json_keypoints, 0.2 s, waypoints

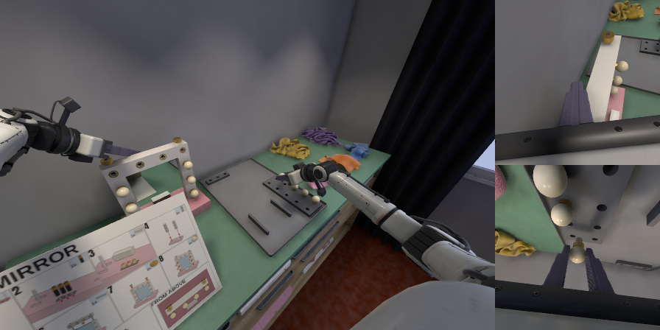R 629 -513 78, 79 -3 -61, -2 100 -7, 30. L 765 30 286, 48 -63 -61, -79 -61 0, 0. Base. Head -30 33. Camera 147 -44 567, 73 -42 -55, -50 -87 0
{"right": {"points": [533.8, -509.7, 151.3, 629.4, -538.0, 80.2, 628.6, -488.5, 76.7]}, "left": {"points": [707.3, 104.7, 360.1, 757.2, 23.6, 286.5, 773.0, 35.8, 286.5]}, "base": [0.0, 0.0, 0.000], "head": [-0.524, 0.577]}

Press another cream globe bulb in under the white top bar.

{"right": {"points": [527.0, -481.2, 168.2, 628.2, -490.3, 103.5, 625.7, -470.5, 100.1]}, "left": {"points": [704.3, 101.8, 353.4, 752.8, 20.5, 279.1, 768.8, 32.6, 279.0]}}
